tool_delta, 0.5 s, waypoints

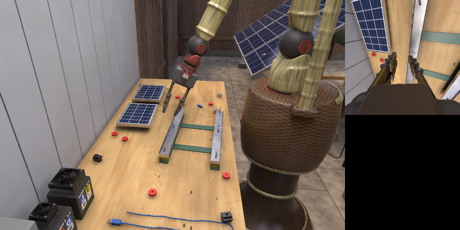R -9 471 928, -37 93 -5, 92 37 -11, 36. Base. Camera 584, 0 47 88, 100 1 0

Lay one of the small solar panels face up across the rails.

R537487506553498486500 B500500500
